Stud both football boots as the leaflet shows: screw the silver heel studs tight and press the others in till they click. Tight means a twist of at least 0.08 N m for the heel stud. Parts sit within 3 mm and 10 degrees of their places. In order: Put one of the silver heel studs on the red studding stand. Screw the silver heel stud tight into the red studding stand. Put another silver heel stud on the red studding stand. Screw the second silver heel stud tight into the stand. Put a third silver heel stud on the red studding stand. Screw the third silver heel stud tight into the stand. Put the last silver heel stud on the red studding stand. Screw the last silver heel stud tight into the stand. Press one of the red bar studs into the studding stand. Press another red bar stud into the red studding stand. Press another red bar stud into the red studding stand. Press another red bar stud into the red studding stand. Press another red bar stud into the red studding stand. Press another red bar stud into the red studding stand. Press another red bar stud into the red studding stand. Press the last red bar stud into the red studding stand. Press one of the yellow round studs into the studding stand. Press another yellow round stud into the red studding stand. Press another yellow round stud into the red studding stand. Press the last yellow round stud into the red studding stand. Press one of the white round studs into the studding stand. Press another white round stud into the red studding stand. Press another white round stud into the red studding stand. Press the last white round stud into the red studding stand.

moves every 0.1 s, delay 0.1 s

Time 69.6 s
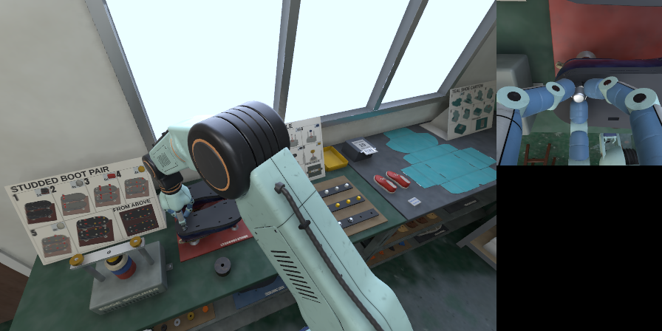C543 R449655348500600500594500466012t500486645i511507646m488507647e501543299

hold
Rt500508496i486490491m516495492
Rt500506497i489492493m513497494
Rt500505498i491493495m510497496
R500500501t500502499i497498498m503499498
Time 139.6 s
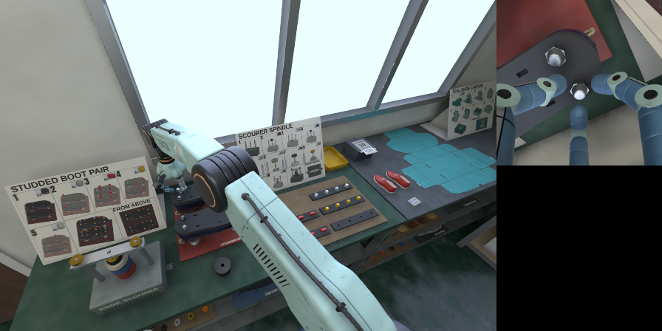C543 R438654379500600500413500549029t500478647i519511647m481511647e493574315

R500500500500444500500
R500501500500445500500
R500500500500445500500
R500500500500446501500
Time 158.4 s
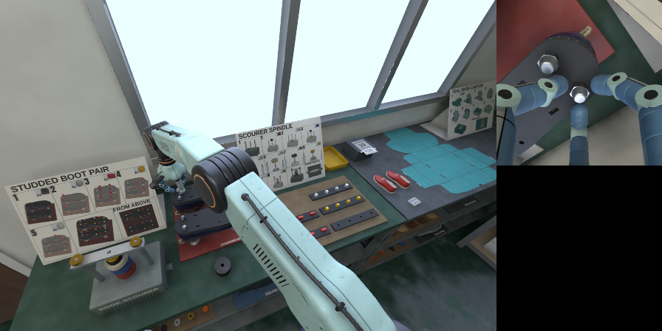C543 R438656379500600500437500578022t500481646i517510646m484509646e493574315

Rt500504500i496498500m504498500
Rt500504500
Rt500504500i496498500m503498500
Rt500499500i496498500m504498500
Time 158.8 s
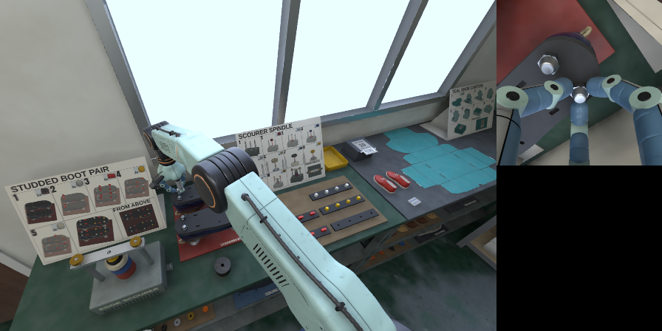C543 R438656379500600500437500578015t500484647i513508647m487507647e493574315

Ri501500500m504498500
Rt500509496i489493494m511494494
R500501500t500520490i477487484m522488484
R500501500500504500500t500526484i469482475m529483475
R500500500500521500500t500524485i470483476
R500500500500540500500
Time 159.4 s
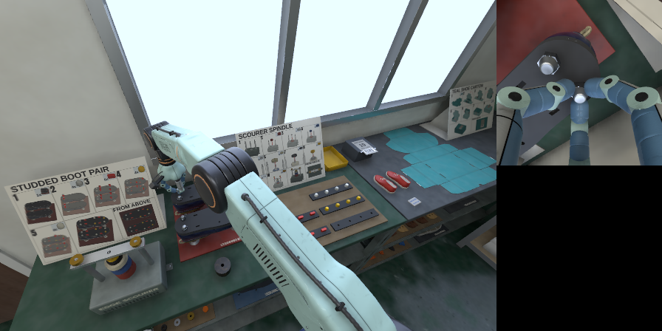C543 R438656379500600500442500582010t500487645i512507646m490506645e493574315

R499500500500549500500m528483477
R499500500500551500500
R499500500500551500500
R499500501500550500500
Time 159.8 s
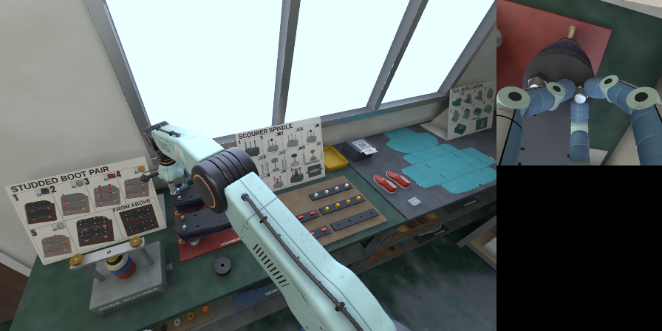C543 R438656379500600500512500599010t500487645i512507646m490506645e493574315

R500500501500550500500
R500500501500551500500
R499500501500552500500i469486477m527482477
R499500501500548500500
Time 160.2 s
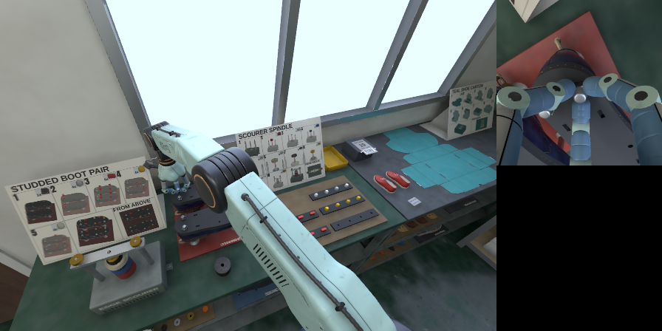C543 R438656379500600500577500564010t500487645i514504646m492508645e493574315

R499500502500530500500i467489477m524480478
Ri465491476m521477479
Ri463493476m519476480
hold
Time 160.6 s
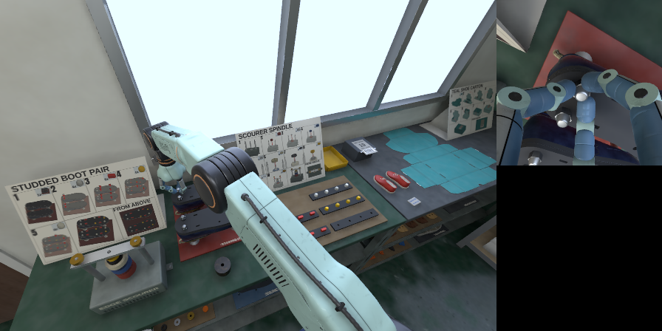C543 R438656379500600500594500533011t500488645i516502646m495511644e493574316

Rt500518490i470492482m517482485
Rt500506497i489498496m505493496
Rt500499500i501500500m499500500
Rt500497500i502502500m497501500
Rt500496500i504502500m496502500
Rt500494500i504506500m492501500
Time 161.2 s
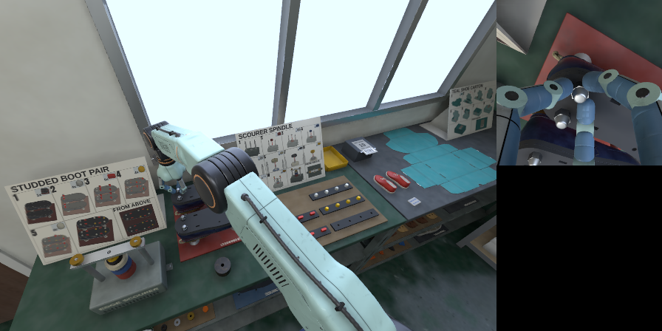C543 R437656379500600500595500532018t500483646i518503646m491513645e493574315

Rt500493501i503506501m490501501
Rt500497501i503507501m492498501
Ri501507501
Ri500507501
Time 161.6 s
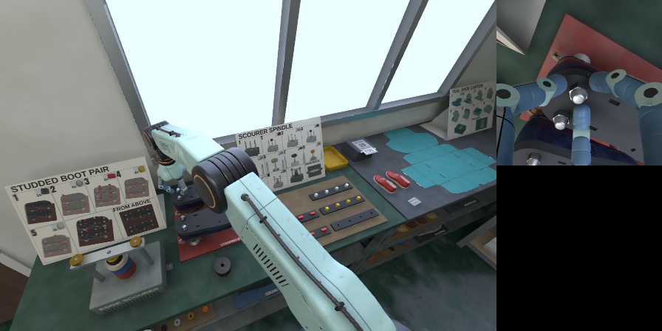C543 R437656379500600500595500532029t500478647i521510646m482512646e493574315

Ri498501500
hold
Rt500499500i498497500
R501499500t500501500i499499500
R502488499t500510496i488493494m511493495
R506477498t500518492i477487487m521487488
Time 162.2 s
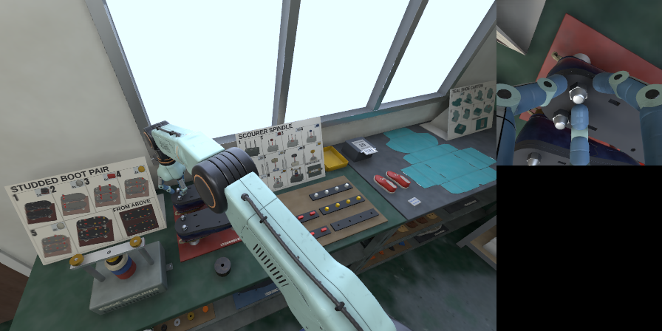C543 R438655379500600500595500533028t500479647i520511647m482511646e494573315

R525478495t500518491i477487486m521487487
R545485492t500493504i507504505m492504505
R556492490
R559497488
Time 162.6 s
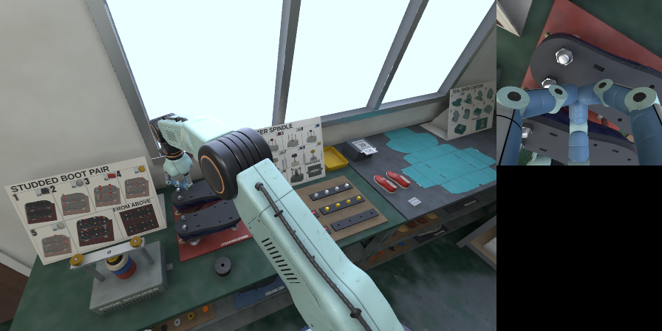C543 R451647376500600500595500533006t500487644i509505643m491505643e504553311

R559499488t500496501
R554499489
R532499494
hold
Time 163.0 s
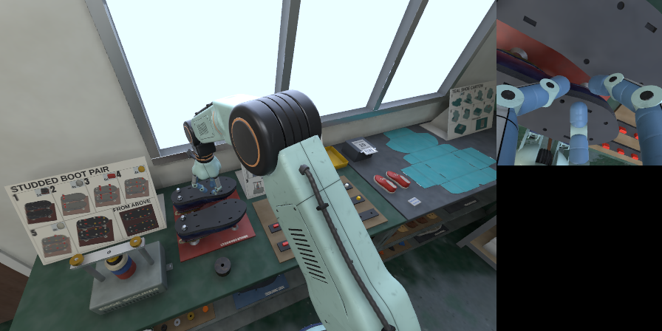C543 R475647371499600500595501533023t500481646i517509647m483509647e516540308

hold
R514500497
R532500494
R548499492
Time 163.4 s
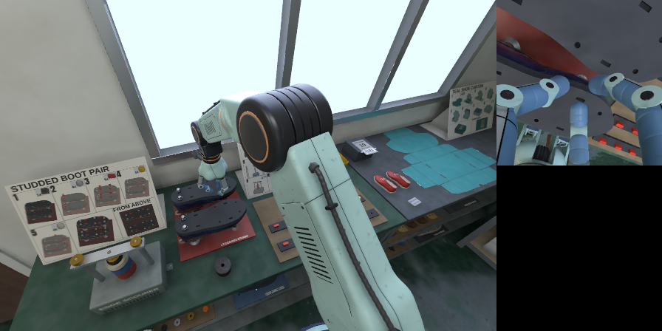C543 R481647370500600500594500533023t500481646i517509647m483509647e520537306

R556499490
R562500488
R562501488
R562505489
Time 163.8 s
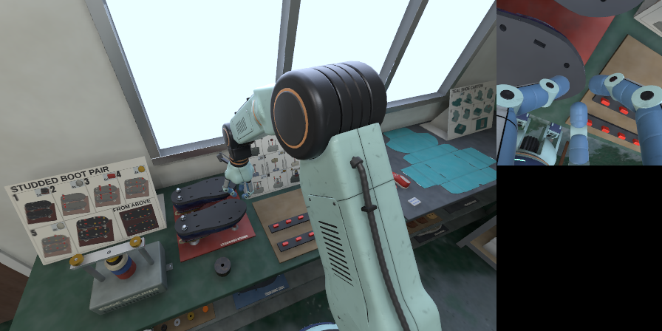C543 R505647365499600500594501533023t500481646i517509647m483509647e532529302

R562510489500499499500
R561516489
R559520489
R559524489
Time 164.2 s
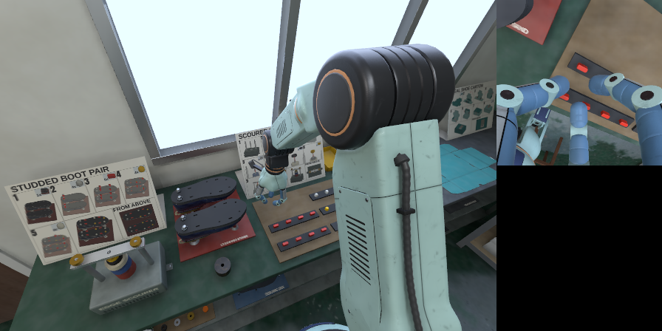C543 R532652360499600500594501534023t500481646i517509647m483509647e542526301

R557525490
R557526490
R558526490
R558526490
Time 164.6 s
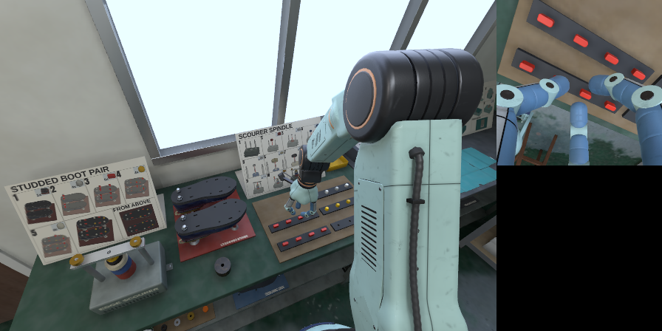C543 R557663355499600500594501534023t500481646i517509647m483509647e554530307

R553526490
R536527493
R519527497
R506517499
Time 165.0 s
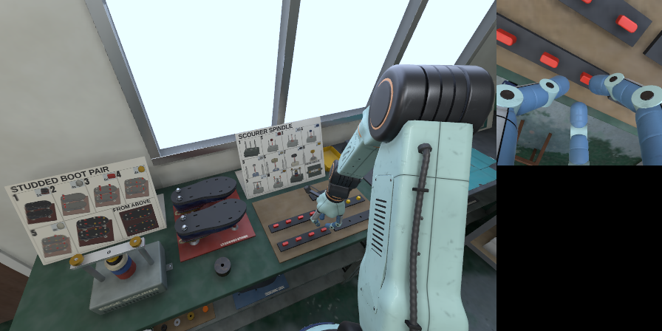C543 R576675351499600500594501534023t500481646i517509647m483509647e563537313

hold
R500500500
hold
R500501501
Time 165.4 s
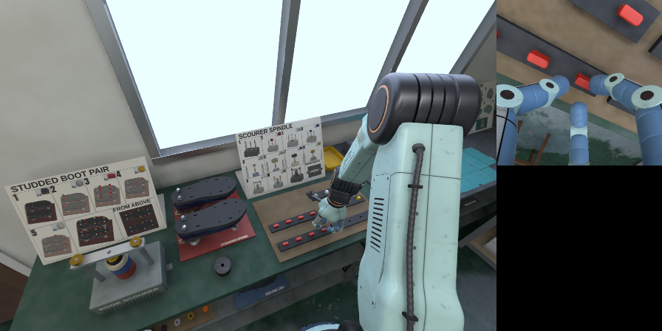C543 R577677351500600500594500534023t500481646i517509647m483509647e564538314

R500508501
R500515500500499500500
R500515500
R500509501
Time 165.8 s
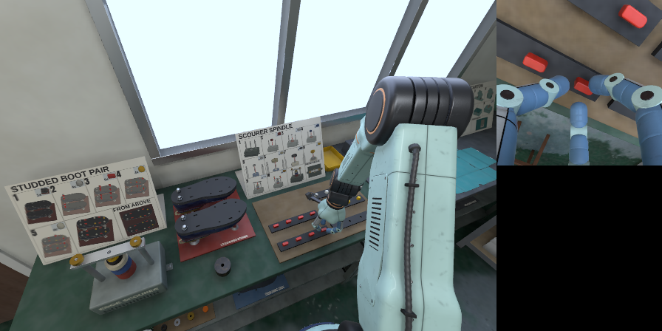C543 R577682351500600500594500535023t500481646i517509647m483509647e565541317

R500504500
hold
hold
hold
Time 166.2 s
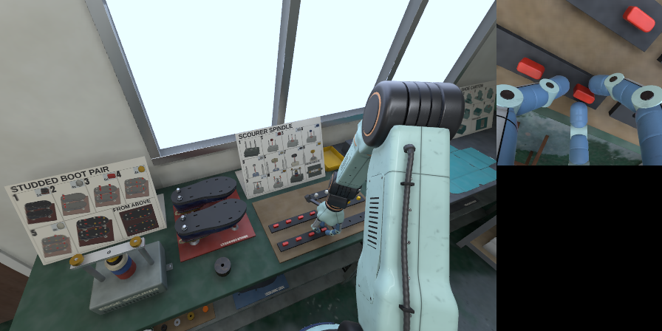C543 R577683351500600500594500535023t500481646i517509647m483509647e565542318

Rt500505500i495497500m505498500
hold
Rt500505500i495497500m505497500
Rt500505500i495497499m505497499
Rt500505500i495497499m505497499
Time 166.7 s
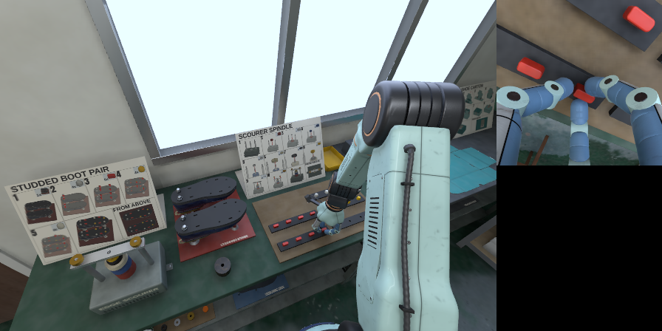C543 R577683351500600500594500534012t500486646i512507647m488507647e565542318

Rt500505500i499500499m501500499
Rt500503498i495498497m505497497
Rt500507495i488494493m511494493
Rt500511493i482490489m517490489
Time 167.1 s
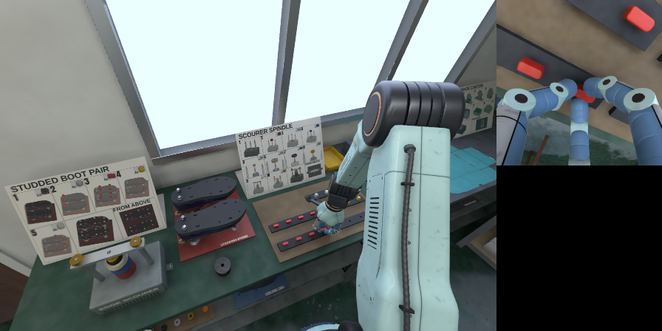C543 R577683351500600500594500534009t500489647i511506647m489506647e565542318

Rm517491490
R500498500
R500494500
R499485500500499500500
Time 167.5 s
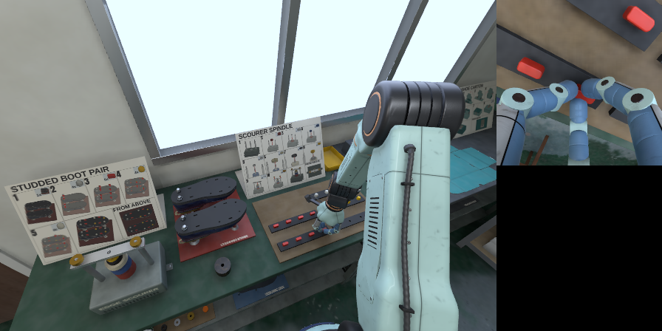C543 R577683351500600500594500535007t500490645i510505646m490505646e565541317

R497475499500497500500
R484468499500487500500
R464466497500470500500
R449468496500458500500
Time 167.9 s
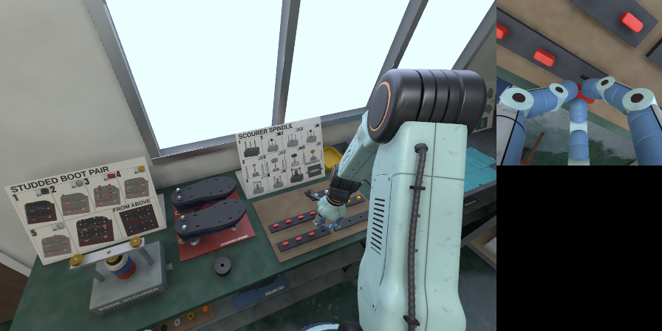C543 R572671351500600500587500549007t500490645i510505646m490505646e558532308

R443470495500453500500
R441470495499451500500
R442471495499452500500
R441473495499452501500
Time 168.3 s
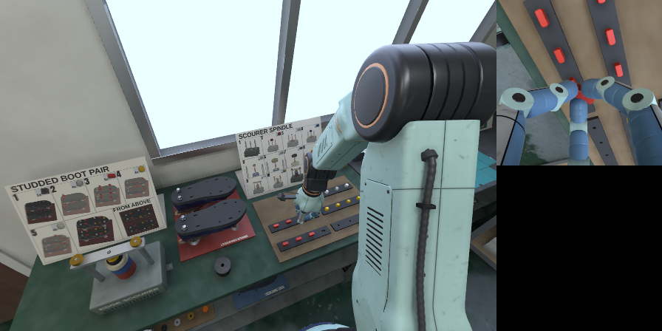C543 R548658349501600500534499594006t500490645i510505646m490505646e546523297

R440474495499450501500
R438478495499449501500
R436485495499450501500
R436492494499451501500i483492490m517493490
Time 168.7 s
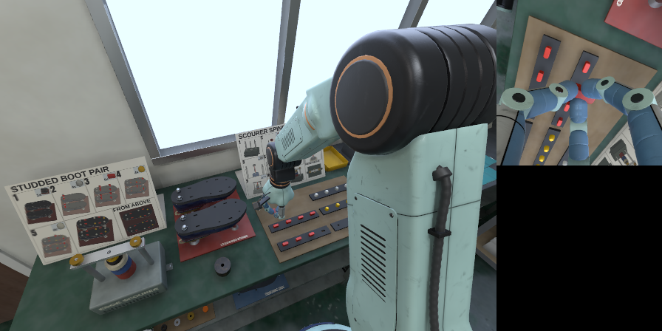C543 R521647347501600500460500592006t500490645i510505646m490505646e536521291

R435497494500450501500
R434500495500450501500
R433501495499451501500
R433501495499451501500
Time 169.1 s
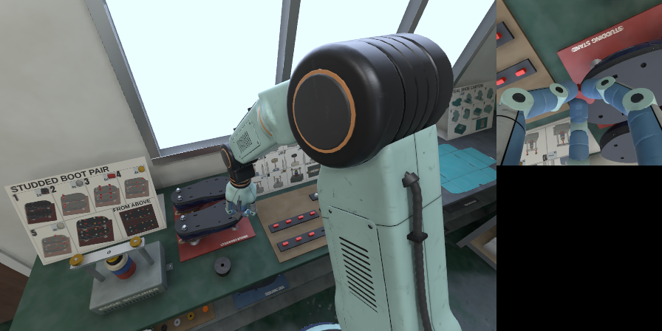C543 R493646345501600500408501540006t500490645i510505646m490505646e525525292

R434501494500451501500
R443503495500458501500
R461509496500471501500
R478510498500483501500
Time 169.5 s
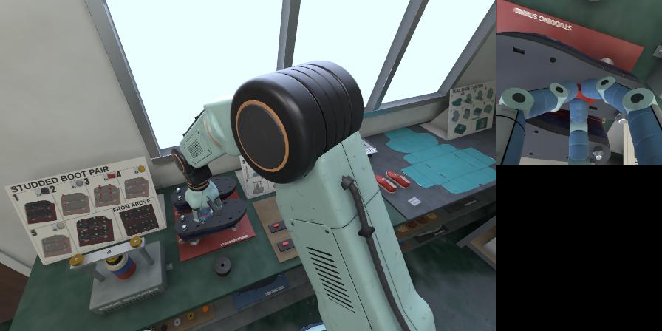C543 R467647343501600500403501475006t500490645i510505646m490505646e513531294

R492505500500493501500
hold
hold
hold
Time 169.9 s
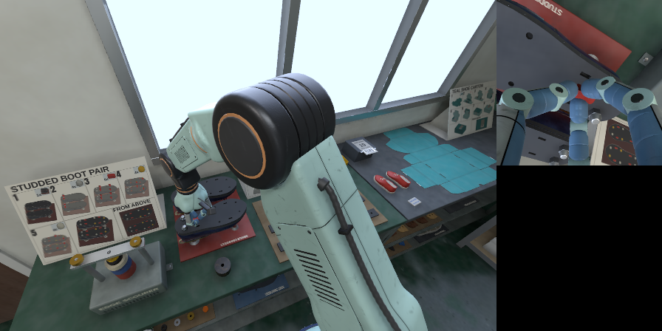C543 R463649343501600500406501465006t500490645i510505646m490505646e511532294

R501507498
R502513496
R501512497
R500508499
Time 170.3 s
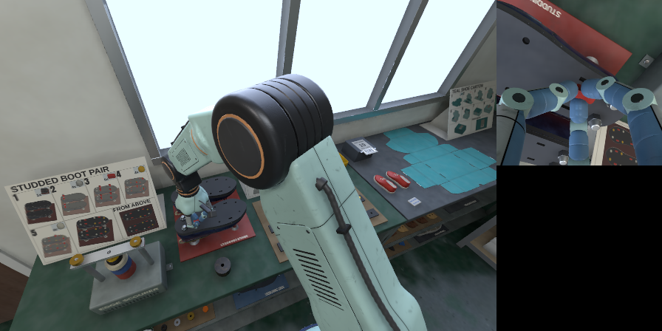C543 R464652342500600500406500465006t500490645i510505646m490505646e510533295

R500506500i483493490m517494491
R500505500
hold
hold
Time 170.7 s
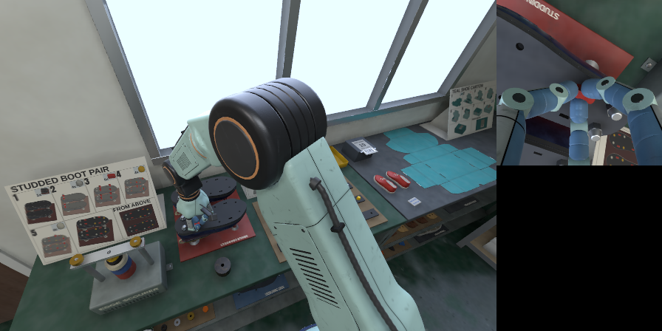C543 R464655341500600500406500465007t500490645i510505646m490506646e509534296

hold
R500503500t500513493i479491487m520491488
R500506500t500520487i471486477m529486478
R500509500t500522486i469484475m531485476
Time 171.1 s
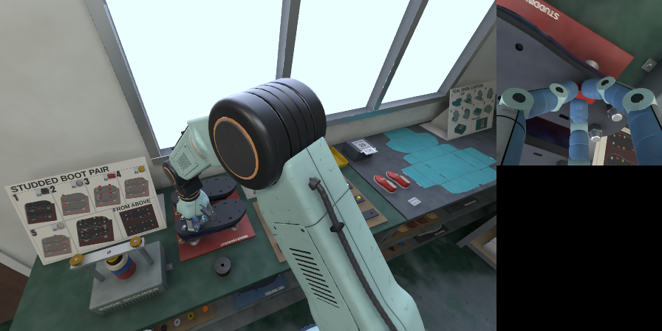C543 R464655342500600500406500465006t500490645i510505646m490506646e509534296

R500510500m531485476
R500510500i469485476
Rt500521486i470484476m529484476
R499505500
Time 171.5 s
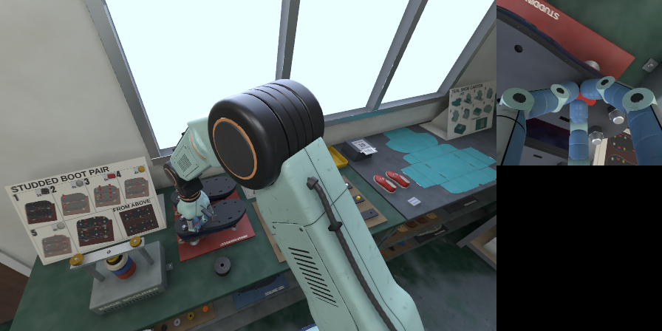C543 R464656342500600501406500465004t500491645i510504645m491505645e509535297

R499500500
R500497500
R500495500
hold
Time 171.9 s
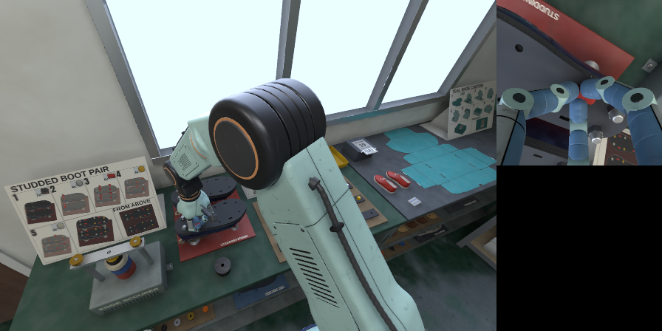C543 R464655341500600500406500465005t500491645i510504645m490505645e510534296

hold
R499497500t500517490i476487483m523487483
R499499500t500506497i491495495m509495495
R500499500t500499500i501501500m499501500
R500497500t500497500i502502500m497502500
R503487500t500496499i504502499m496502499
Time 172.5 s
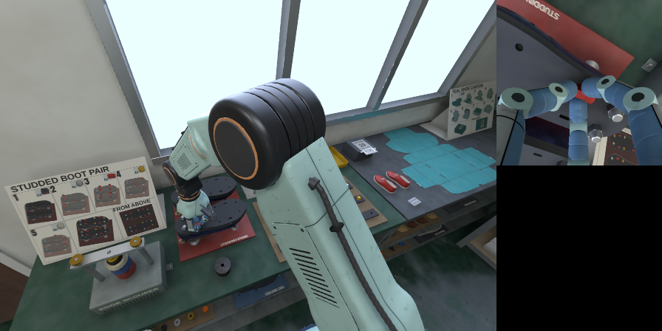C543 R464655342500600500406500465010t500488646i513505646m488506646e509534296

R509477500t500494500i504504500m495504500
R529481501t500494501m496503501
R548491503
R559495505t500498501m499501501
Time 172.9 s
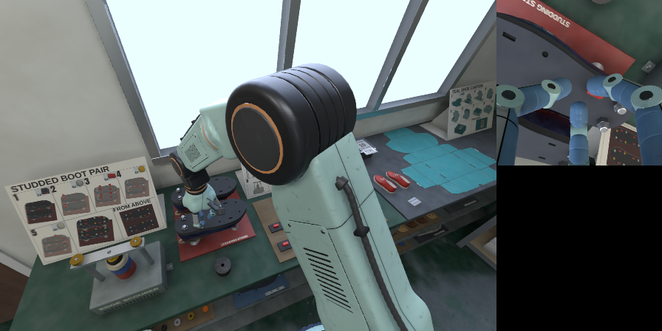C543 R476647342500600500406500465021t500482646i516509646m484509646e518527292

R562498505
R561499504
R561500504
R560501504
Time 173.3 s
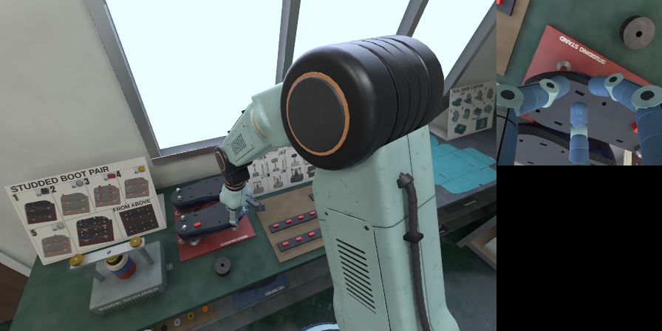C543 R503646344499600500406500465022t500481646i516509646m484509647e531522290

R560504505
R560510504
R559516504
R556523504
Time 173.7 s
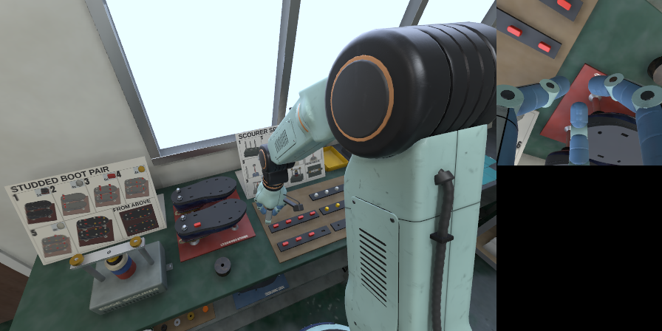C543 R529650345499600500406499465022t500481646i516509646m484509647e540521292

R554528504
R554531504
R553531504
R552531504
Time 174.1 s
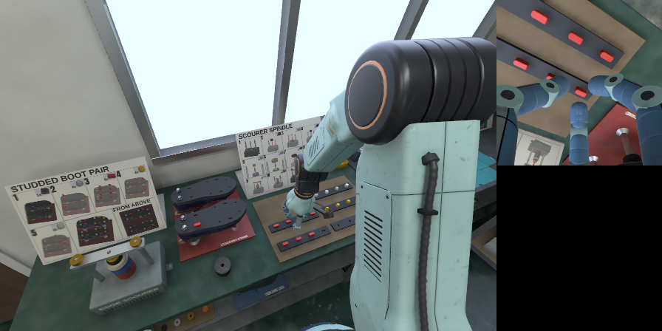C543 R552663347499600500406499465022t500481646i516509646m484509647e549526302

R549532504
R534531503
R516528502
R505518501
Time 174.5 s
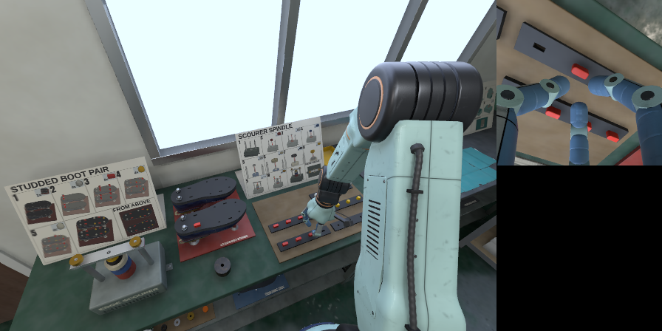C543 R567676348500600500406499465022t500481646i516509646m484509647e558535312

R501506500
hold
hold
R500509500
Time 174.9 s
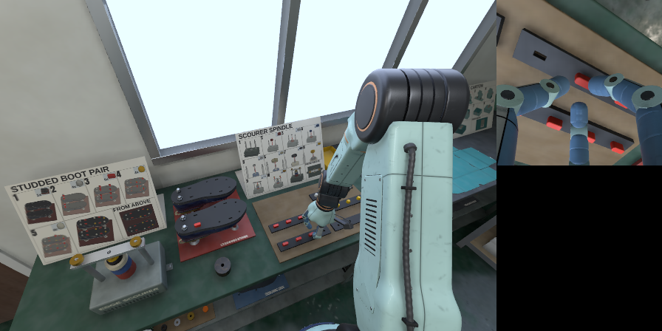C543 R567677348500600500406500465022t500481646i516509646m484509647e558536313

R500516500
R500515500
R501509500
R500505500
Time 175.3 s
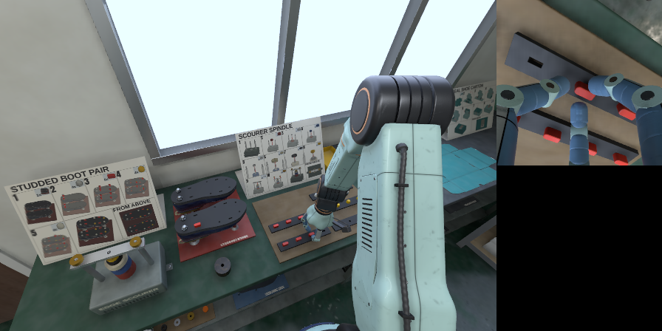C543 R567683348500600500406500465022t500481646i516509646m484509647e559540317

hold
R500500500
hold
Rt500505500i496498500m504498500
hold
Rt500505500i496498500m505497500
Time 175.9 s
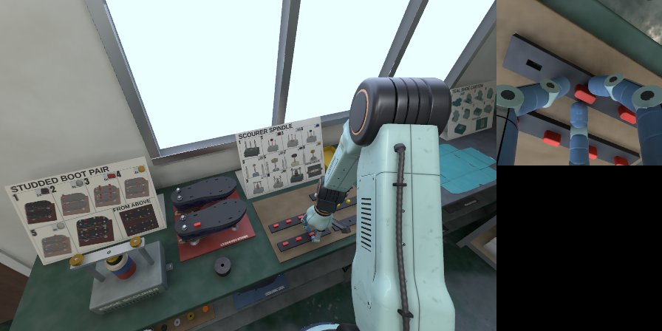C543 R567683348500600500406500465018t500483646i515509646m485509647e559540317

Rt500505500i496498500m505497500
Rt500505500i496498500m505497500
Rt500505500i499500500m501500500
Rt500502499i496498498m505498498
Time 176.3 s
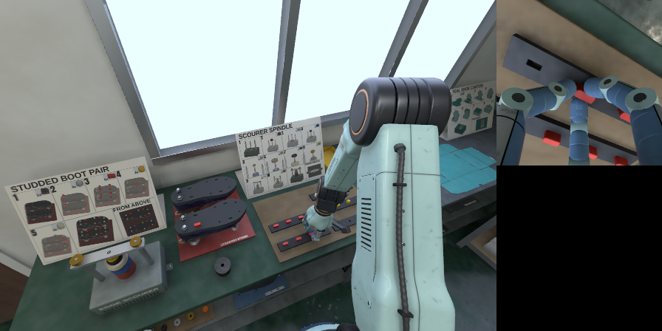C543 R567683348500600500406500465010t500489647i512507647m489506648e559540317

Rt500506496i490494494m511494493
Rt500511493i484490490m517490489
Rt500512493i483491490m517490489
R500499500t500511494
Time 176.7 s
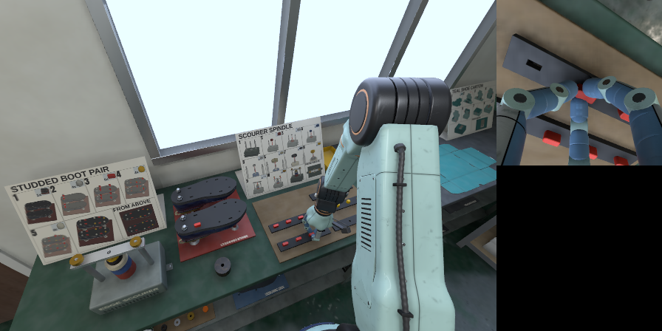C543 R567683348500600500406500465007t500490646i511506646m490505646e559540317

R500495500
R500490500
R498481500
R493472500
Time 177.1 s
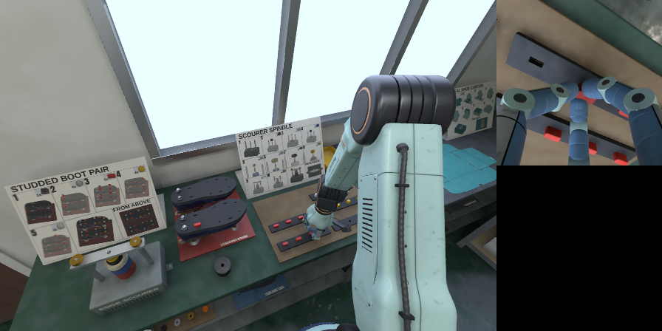C543 R567680348500600500406500465006t500490646i511506646m490505646e558537314

R477466500
R460463502
R451464502
R447466502
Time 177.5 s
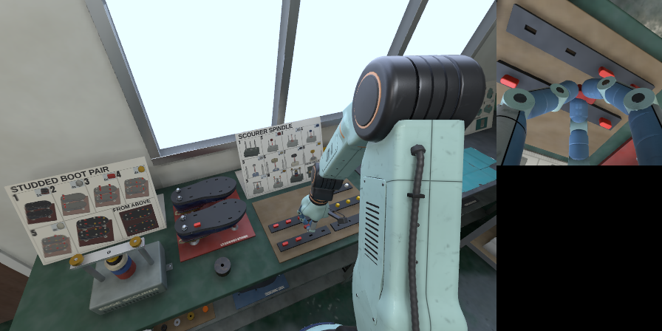C543 R555665348501600500406501465006t500490646i511506646m490505646e549527303

R446467502
R446468503
R443473503
R441479502
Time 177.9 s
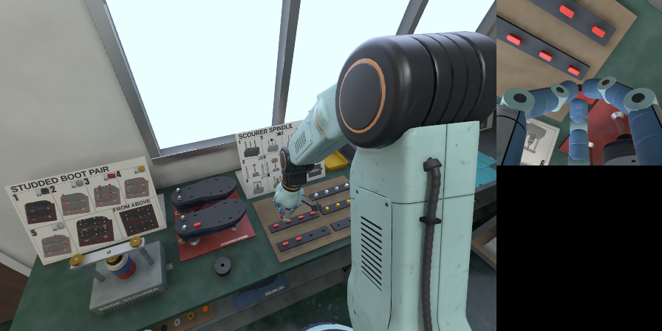C543 R531651349501600501406501465006t500490646i511506646m490505646e540522294

R438486502
R436493503
R436498503
R436500503
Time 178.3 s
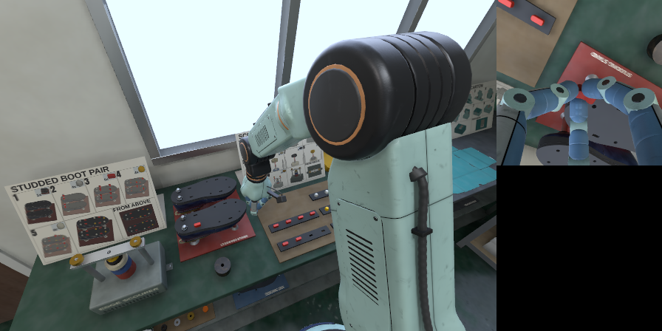C543 R504645351501600500406501465006t500490646i511506646m490505646e529524294

R437501503
R438501502i483493490m517492490
R437501502
R441502502
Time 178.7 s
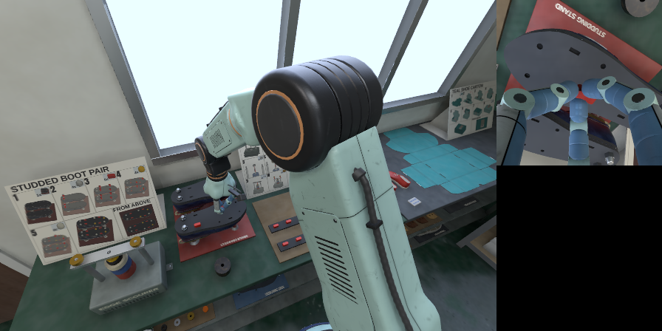C543 R477645352501600500406501465006t500490646i511506646m490505646e516531297

R455506502
R472510502
R486508501
R496503500
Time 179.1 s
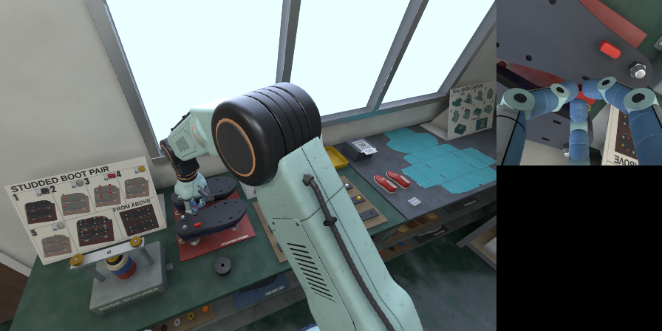C543 R460648353501600500406501465006t500490646i511506646m490505646e508538299

hold
R501500500500500501500
hold
hold
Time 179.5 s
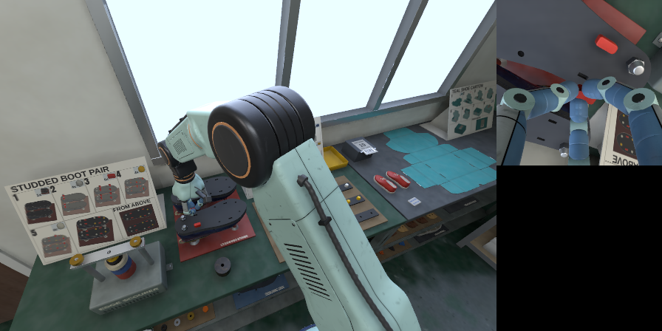C543 R459649353500600500406500465006t500490646i511506646m490505646e508538299

R501508500
R502515500
R502513500
R501508500
